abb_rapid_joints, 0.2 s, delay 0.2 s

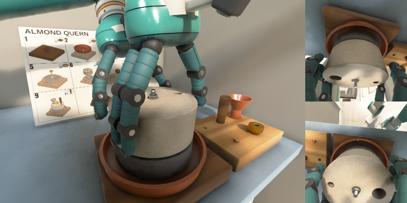R joints 114 35 -79 113 95 -89 -34, 360 11 921, 3 -9 -100, -72 69 -8, 126, tips 0 -74 146, 12 73 147, -12 74 146. L joints 82 52 -50 102 -73 91 24, 414 67 920, -34 -35 -87, 72 -69 0, 126, tips 0 75 146, 12 -72 147, -12 -73 146. Torso joints 431. Base. Head 8 22. Camera 195 13 1004, 92 13 -37, 14 -99 0
T_ROB_R: MoveAbsJ [113.6,35.0,-78.7,113.5,95.0,-89.4,-33.6], vmax, fine, tool0;
T_ROB_R: g_MoveTo 126.1;
T_ROB_R: Set_thumb [0.0,-74.0,145.8];
T_ROB_R: Set_index [11.5,73.2,146.7];
T_ROB_R: Set_middle [-11.5,74.5,146.4];
T_ROB_L: MoveAbsJ [82.3,51.7,-50.0,102.3,-73.3,91.0,23.6], vmax, fine, tool0;
T_ROB_L: g_MoveTo 126.1;
T_ROB_L: Set_thumb [0.0,75.4,145.6];
T_ROB_L: Set_index [11.5,-71.5,147.1];
T_ROB_L: Set_middle [-11.5,-73.4,146.3];
Set_torso [431.1];
Set_base [0.0,0.0,0.0];
Set_head [7.9,21.9];

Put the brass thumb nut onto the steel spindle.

T_ROB_R: MoveAbsJ [114.1,35.5,-78.0,114.1,95.8,-90.0,-33.4], vmax, fine, tool0;
T_ROB_R: Set_thumb [0.0,-75.8,145.4];
T_ROB_R: Set_index [11.5,73.6,146.0];
T_ROB_R: Set_middle [-11.5,74.0,146.7];
T_ROB_L: MoveAbsJ [83.0,52.1,-49.5,102.1,-72.5,91.7,23.7], vmax, fine, tool0;
T_ROB_L: g_MoveTo 125.6;
T_ROB_L: Set_thumb [0.0,75.8,145.7];
T_ROB_L: Set_index [11.5,-73.9,146.8];
T_ROB_L: Set_middle [-11.5,-74.4,146.3];
Set_base [-0.1,0.0,0.0];
